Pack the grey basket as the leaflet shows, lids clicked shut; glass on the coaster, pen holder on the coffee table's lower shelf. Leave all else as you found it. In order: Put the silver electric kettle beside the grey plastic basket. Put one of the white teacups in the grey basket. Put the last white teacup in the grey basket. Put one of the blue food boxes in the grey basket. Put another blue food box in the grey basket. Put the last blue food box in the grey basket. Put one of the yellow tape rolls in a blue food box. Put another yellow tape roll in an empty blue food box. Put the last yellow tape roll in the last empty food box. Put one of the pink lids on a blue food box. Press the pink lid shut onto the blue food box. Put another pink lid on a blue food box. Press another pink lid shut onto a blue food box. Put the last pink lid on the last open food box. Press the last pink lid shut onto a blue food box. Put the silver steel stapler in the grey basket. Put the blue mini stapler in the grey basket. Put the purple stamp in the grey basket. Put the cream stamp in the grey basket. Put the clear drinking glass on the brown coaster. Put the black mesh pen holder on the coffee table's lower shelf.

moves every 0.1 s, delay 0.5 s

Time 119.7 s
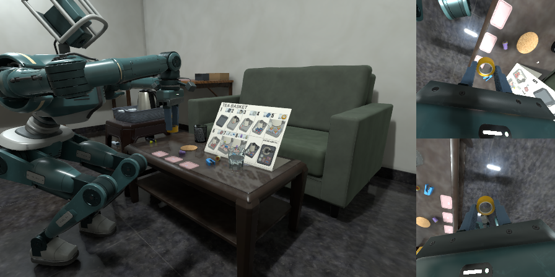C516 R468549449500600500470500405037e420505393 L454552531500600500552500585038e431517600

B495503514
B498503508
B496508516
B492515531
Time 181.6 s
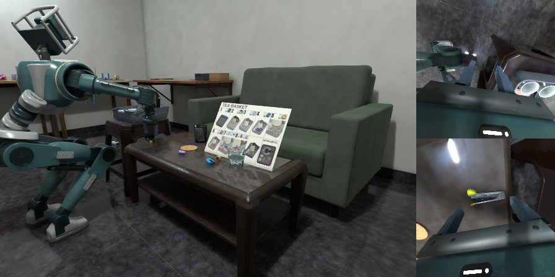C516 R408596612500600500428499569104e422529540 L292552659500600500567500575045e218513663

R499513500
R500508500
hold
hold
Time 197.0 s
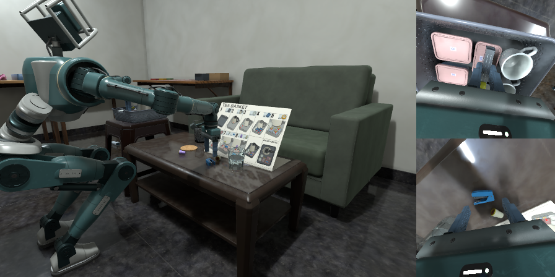C516 R503597515500600500456500590072e462526454 L355567672500600500426500567018e295514627

L498504500
L498505500
L499504500
L499503500
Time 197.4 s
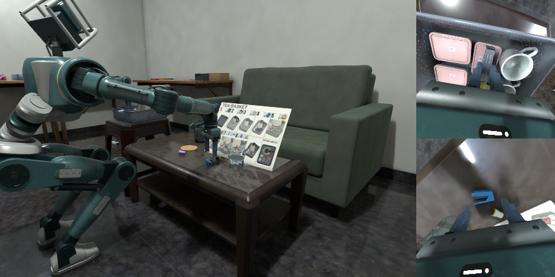C516 R503596515500600500456500590069e462526454 L355569673500600500426500567018e295514627

L500502500
L500502500
L500503500
L500500500
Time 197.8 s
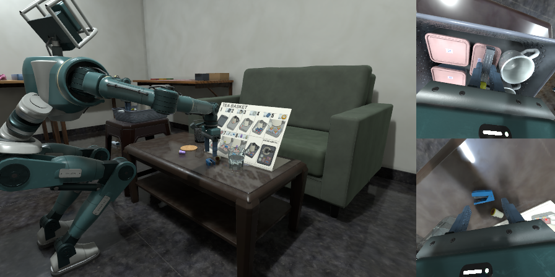C516 R503596515500600500456500590069e462526454 L354571673500600500426500567018e294514627

hold
hold
hold
hold
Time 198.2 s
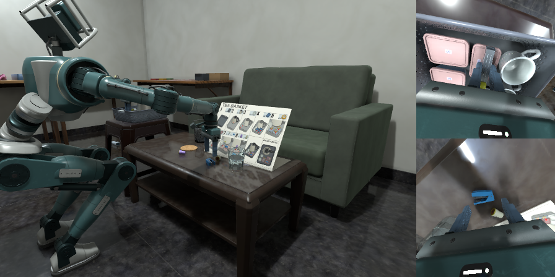C516 R503596515500600500456500590069e462526454 L354572673500600500426500567018e294514627

hold
L500500500500500500511
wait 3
R500501500 L500499500
R501507498 L500491500
R501514497 L500481500
R501519497500499500500 L500474498
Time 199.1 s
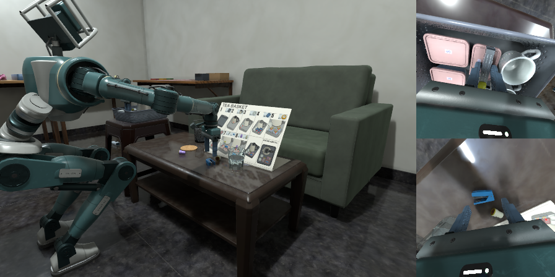C516 R503596515500600500456500590069e462526454 L354572673500600500426500567028e294514627

R501519498 L500471494
R500517499 L501469480
R500515499500500500497 L502471464
R500509500 L503480451
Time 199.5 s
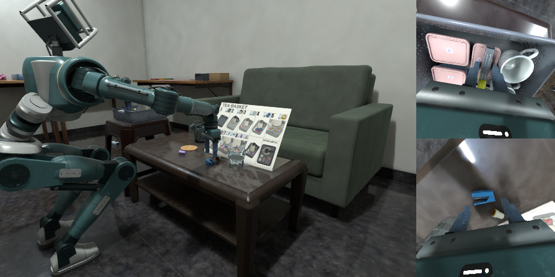C516 R503598515500600500456500590069e462527454 L354569673500600500426500567029e294514627

R500503500500500500497 L503488444499500500500
L503494440e486497496
R500500500500500499497 L503498439e490498497
L503501439e494500498
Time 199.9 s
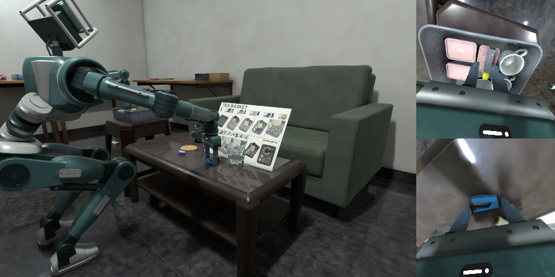C516 R503606514500600500455500589067e461529455 L354556666500600500426500567029e292510626

R500500499500500500497 L503503439e497499499
R500499500 L504503444
R500499500500500500497 L503503451
L502504462
